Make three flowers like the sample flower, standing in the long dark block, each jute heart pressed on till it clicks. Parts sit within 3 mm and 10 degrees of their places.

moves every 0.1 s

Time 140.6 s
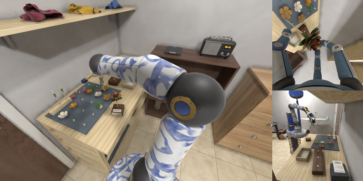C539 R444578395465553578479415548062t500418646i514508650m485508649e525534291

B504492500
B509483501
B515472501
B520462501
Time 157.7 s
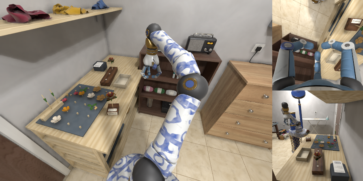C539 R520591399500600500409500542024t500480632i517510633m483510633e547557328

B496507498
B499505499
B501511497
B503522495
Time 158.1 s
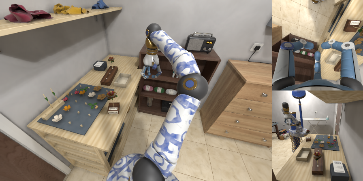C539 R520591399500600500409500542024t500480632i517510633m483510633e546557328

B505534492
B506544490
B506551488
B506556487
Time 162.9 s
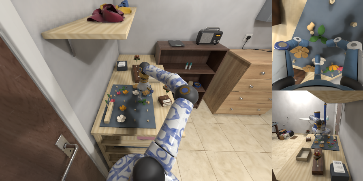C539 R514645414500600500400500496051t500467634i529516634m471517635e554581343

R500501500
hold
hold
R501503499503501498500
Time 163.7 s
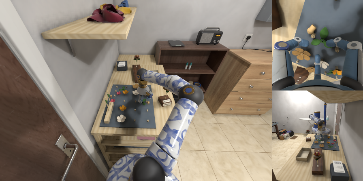C539 R515652413509598516400509503051t500467634i529517634m471517635e556577340

R500511498504501498500
R501509501
R501507502
R501503504
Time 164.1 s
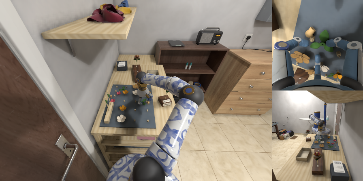C539 R516655414510598518401510504051t500467634i529517634m471517635e557577339

R501501507
R502500508
R502500509
R501498508
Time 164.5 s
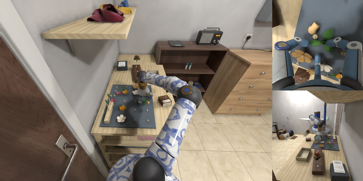C539 R516655417510598517401510504051t500467634i529517634m471517635e556579341

R501496506
R500491501499500500500
R498486497497500502500
R495482494492500505500
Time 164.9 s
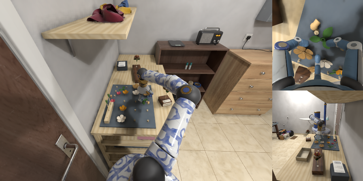C539 R516651417508599514400508503051t500467634i529517634m471517635e555579342

R494483493487500507500
R494488495488500506500
R496493497493500504500
R499496498
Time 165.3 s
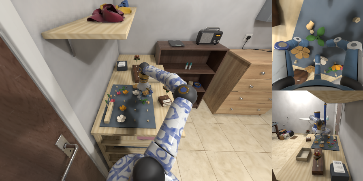C539 R514646415500600501400500503051t500467634i529517634m471517635e553580344

hold
hold
hold
R499501498498504500500
R499502496497508499500
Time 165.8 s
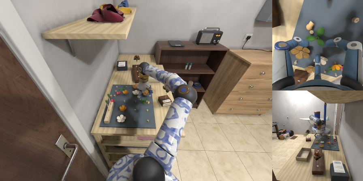C539 R514646415500600500400500503051t500467634i529517634m471517635e553580344

R499504494496513499500
R500504493496516499500
R500504493495517499500
R499504492495517499500
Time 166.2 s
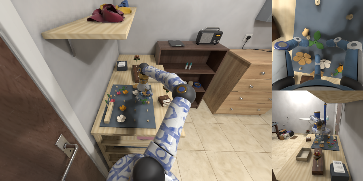C539 R513648412500600493404502526051t500467634i529517634m471517635e551580345

R499505492495517499500
R499505492495517499500
R499505492495518499500
R500505492495518499500
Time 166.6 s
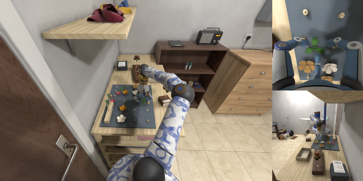C539 R513650408499599487412505547051t500467634i529517634m471517635e551580345

R500505492495517500500
R500505492495516500500
R500506494497511500500
R499507498
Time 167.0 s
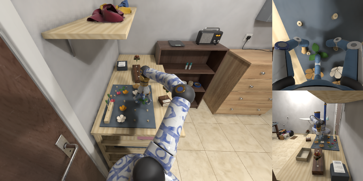C539 R513652405495598481426510567051t500467634i529517634m471517635e551581345

R499506500499501500500
R500504500
R500503500
R500502499
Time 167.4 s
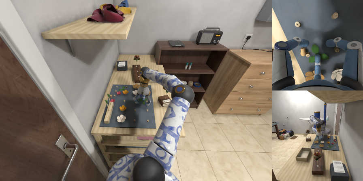C539 R512654405495598480428510568051t500467634i529517634m472517634e551582346

R497502498
R495501496
R493501493m499501501
R492501491
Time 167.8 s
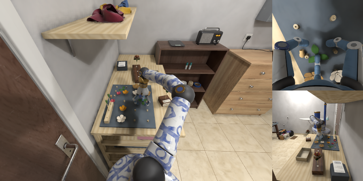C539 R511655403495598480428510568050t500467634i529517634m471516634e551581345

R492501489
R494501488
R497501487
R498501486m499502502
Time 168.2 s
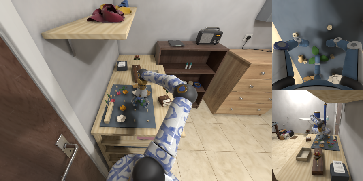C539 R508655399495598480428510568050t500467634i529517634m472516634e553579343

R499500486
R500500488
R500499491
R499499495
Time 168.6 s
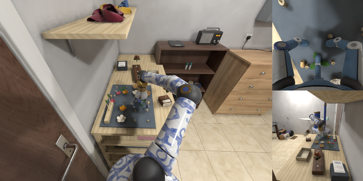C539 R508655394495598480428510568051t500467634i529517634m471518635e555577340

R500498498m500499500
R500496500m500499499
R500493501
R500490502502498500500
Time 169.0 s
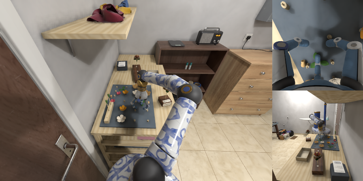C539 R508653393495598480428511568051t500467634i529517634m471517635e555576340

R502488507506493499500
R503488512509488499500
R503488515511486499500
R503490515512486499500
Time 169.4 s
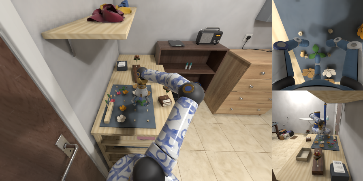C539 R509648398499600491418504557051t500467634i529517634m471517634e555573338

R503493511509489499500
R502495506505494500500
R501498503502497500500
R500499501
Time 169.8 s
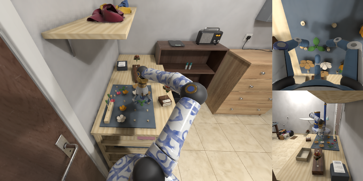C539 R510646401500600500412500548051t500467634i529517634m471517634e556572336

hold
hold
R500505504500502500500t500502498i498499498m503498498
R501511509500504500500t500508498i493496498m508496498
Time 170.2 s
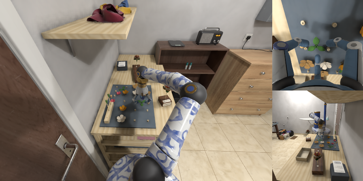C539 R510647402500600500413500549050t500467634i528516634m471517634e556572337

R501518515500505500500t500511499i490494499m511494499
R501521518500506500500i493496500
R501518513t500505500i495497500
R500513506501502500500t500503499i498499498m502499498
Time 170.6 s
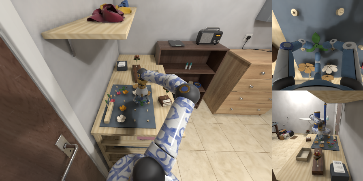C539 R511655408500600499416500555029t500478633i520511633m481511633e554578342

R500509501t500506497i494497496m505497496
R500508500t500499500i499500500m501499500
R500506500t500501499i495497498m505497498
R500503500t500499502i501500502m499501502
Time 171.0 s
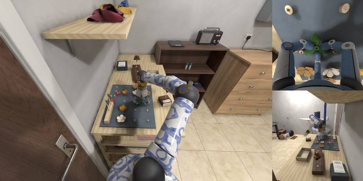C539 R510658409500600500417500555022t500481631i516509631m484509631e554579343

Rt500500501i500499501m501499500
Rt500502500i498499500m503498499
Rt500502500
Rt500501500i499500500m501499499
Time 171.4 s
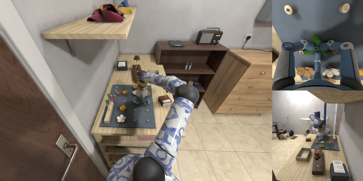C539 R510658409500600500417500555016t500483630i513508630m486508631e554579343

R500502500t500501501i499500501m501499500
Ri499499501m502499500
Rt500501501
R500500500t500501501i499499501m502499499
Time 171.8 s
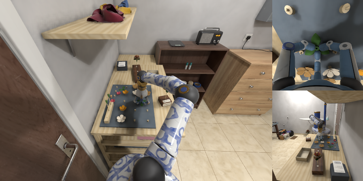C539 R511658409500600500417500555013t500485630i511506629m488507631e554579343

R500498500t500502501m502499499
R500496500i499500500m502499499
R500493500t500502500i499499500m503499499e501500499
R500491500i498499500m503498499e501499499
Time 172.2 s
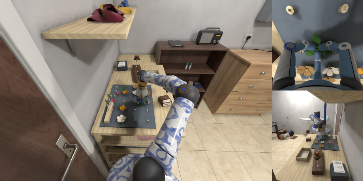C539 R511656409500600500417500555010t500486631i511506630m489507631e554579342

R500489500e499497499
R497485500t500502500
R493479500500498500500i497499499m503498498
R483471500500491500500t500503499
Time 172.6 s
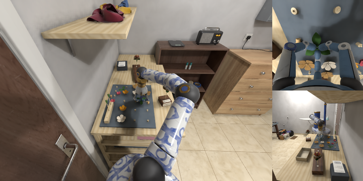C539 R509650409500600500416500554010t500487632i510506631m489506631e553576341

R473467500500485500500m504498498
R466468500500482500500
R463470500500481500500m504497498
R461472500499480500500i497498498
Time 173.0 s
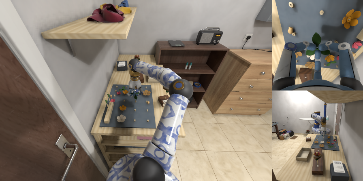C539 R496636409500600501405500532009t500487632i510506631m490507632e545573344

R460475500499480500500
R459477500500481500500
R459477499500481500500
R458478499500481500500
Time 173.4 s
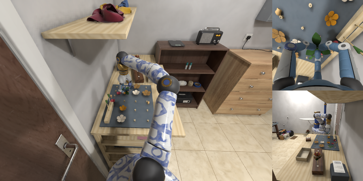C539 R478625408500600500400500503009t500487632i510506631m490507632e532572349

R457479500500481500500
R456481500500481500500
R457482500501481500500
R459484500501482500500
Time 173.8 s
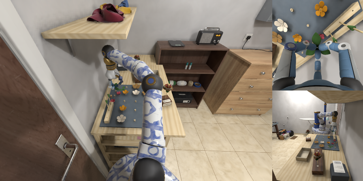C539 R460617408500600500403500474009t500487632i510506631m490507632e515573353

R463487499500485500500
R473492499500491500500
R484495500
R493498500
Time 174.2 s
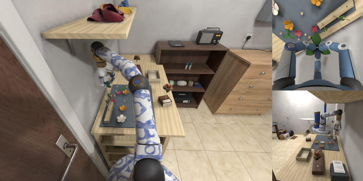C539 R448613408500600500408500460009t500487632i510506631m490507632e502574353

R497500500
hold
hold
R504501491499500498500
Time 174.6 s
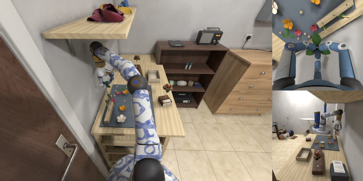C539 R447613408500600500408500461009t500487632i510506631m490507632e501574353

R508501482499501496500
R509501479498501496500
R508502480498501496500
R506503486498500497500
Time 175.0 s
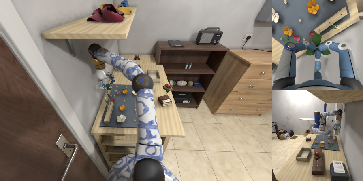C539 R450614400506600498408505462009t500487632i510506631m490507632e507571352

R504503491
R501503497
R500503499
R500504500
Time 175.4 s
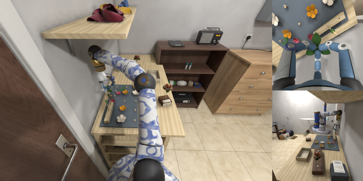C539 R451615398507600497408506461009t500487632i510506631m490507632e509571352

R500505500
R500504500
R500504499
R501505499
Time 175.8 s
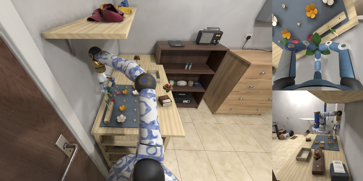C539 R451617398507600497408506461009t500487632i510506631m490507632e510571352

R501507500
R501509500
R500509499
R500506499
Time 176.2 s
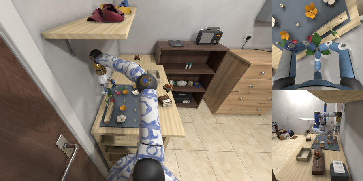C539 R451621397507600497408506461009t500487632i510506631m490507632e511572353

hold
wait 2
Rt500501499i498499499m502498498
Rt500499500i499500500m501500500
R500499500i501501500m499501500
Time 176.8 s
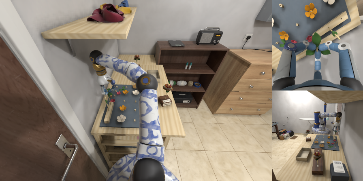C539 R451621397507600497408506461009t500487632i510506631m490506632e511572353

Rt500498500i502501500m498501500
Rt500497500i503502500m497502500
Rt500496500i504502500m496502500
Rt500491500i508505501m491505500
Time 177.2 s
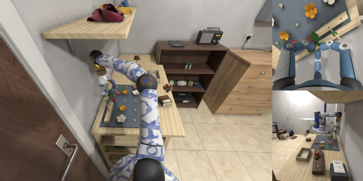C539 R451621397507600497408506461016t500483632i513507631m487508632e511572353

Rt500487501i512507501m487507500
Rt500488501i512507501m488506500
hold
hold
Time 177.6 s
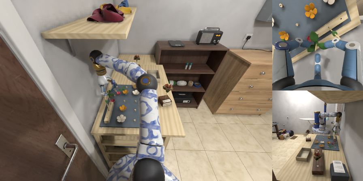C539 R451621397507600497408506461044t500470633i525515632m474515632e511572353

hold
hold
hold
R500499500
R500498500
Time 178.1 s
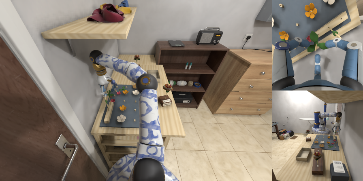C539 R451621397507600497408506461046t500469633i527515632m473515632e511572353

R500496500
R500494500
R500491500
R500487501
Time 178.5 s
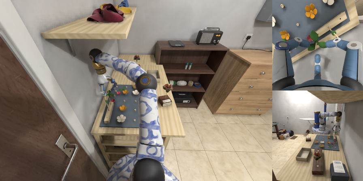C539 R451619397507600497408506461046t500469633i527515632m473515632e511571352

R504482502501500501500
R509479505502500503500
R513478508502500505500
R513478509502500505500
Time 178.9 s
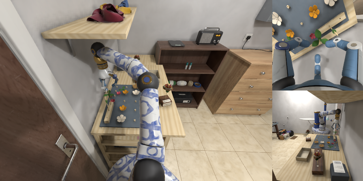C539 R454610399503600499408502461046t500469633i527515632m473515632e513569350

R510483506501500504500
R505492502
hold
hold
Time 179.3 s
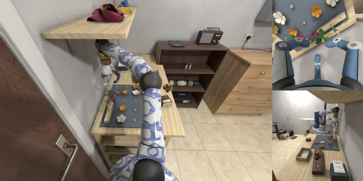C539 R457606401500600500408500461046t500469633i527515632m473515632e515567349

hold
Rt500498501i502501502m498501502
Rt500488509i511506510m489507510
Rt500472514i527516515m473516515
Rt500462512i535521512m464521512
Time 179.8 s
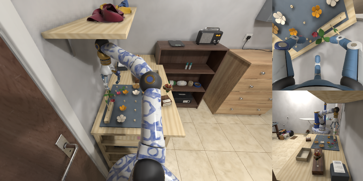C539 R457606401500600500408500461073t500456642i539522643m462522642e515567350

Rt500467505i531518504m469518504
Rt500478500i519511499m481511499
Rt500488498
hold
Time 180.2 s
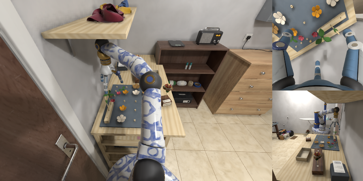C539 R457606401500600500408500461142t500420647i570541647m430541647e515567350

hold
Rt500499500i501500500
R505503507501502500500t500510500i495497500m505497500
R515510518502504500500t500513500i490494500m510494500
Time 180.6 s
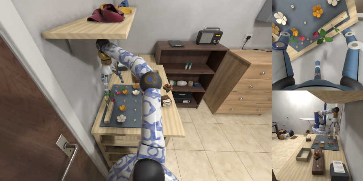C539 R458606402500600500407500462142t500421647i570540647m431540647e515568350

R524517528503508500500t500511500i490494500m510494500
R529521534504513500500t500507500i491495500m510494500
R531523537505516501500t500505500i491495500m510494500
R532524538506517502500t500505500i490495500m510494500
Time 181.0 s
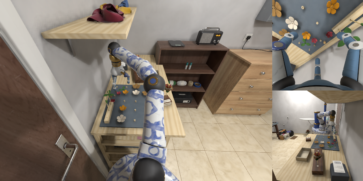C539 R469615416500600505402501479115t500434647i557533647m444532647e520572352

R533524538507518502500t500505500i491495500m510494500
R532525538507518501500t500507500i491494500m510494500
R531525537506517502500t500508500i491494500m510494500
R531525537506517503500t500508500i491495500m504498500
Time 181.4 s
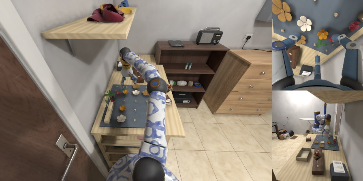C539 R485627435499599515400498508089t500443647i544525647m458524647e524579355

R531526537507517503500t500508500i496498500m504498500
R530528537507517503500t500508500i497498500
R526526533506515503500t500498500i499499500m501499500
R520522525504511502500t500505499i488493498m512493498
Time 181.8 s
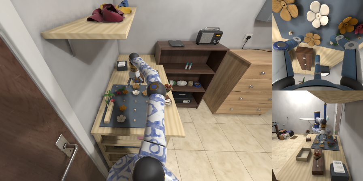C539 R497638449498597523405492530080t500449647i540523647m460523647e524588359

R513516516503506501500t500502500i499500500m501499500
R506510508t500505500m499501500
R502505503
R500502501t500502500
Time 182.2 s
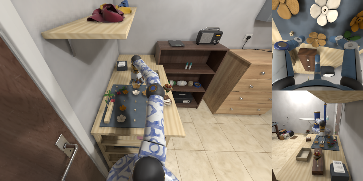C539 R500642453499597524406490533075t500454647i539523647m461522647e524592360

hold
hold
hold
R499507503499500501500
R499514506
